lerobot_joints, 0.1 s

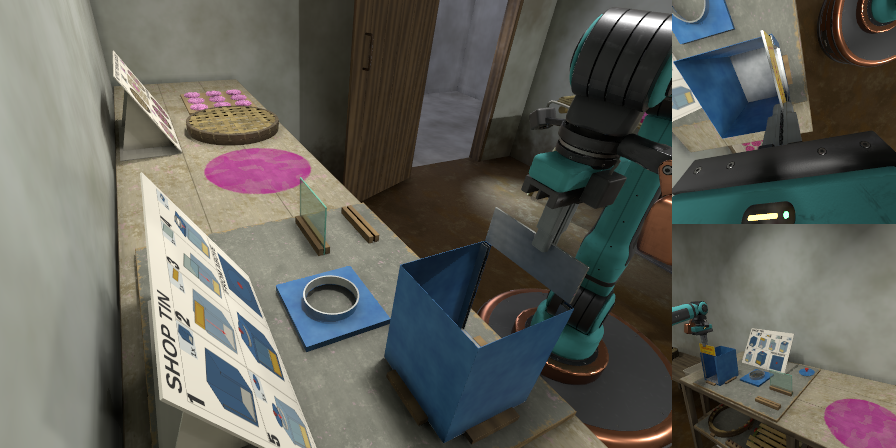R joints -45 0 84 -2 96 -73, 481 408 279, 2 -3 -100, -88 -47 0, 2. Camera 753 840 565, 1 -84 -55, -100 -4 5
{"j1.pos": -45.0, "j2.pos": -0.1, "j3.pos": 84.3, "j4.pos": -2.0, "j5.pos": 96.4, "j6.pos": -73.0, "grip.pos": 2}

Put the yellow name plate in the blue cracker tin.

{"j1.pos": -45.1, "j2.pos": -0.2, "j3.pos": 84.8, "j4.pos": -2.2, "j5.pos": 95.5, "j6.pos": -72.4, "grip.pos": 0}
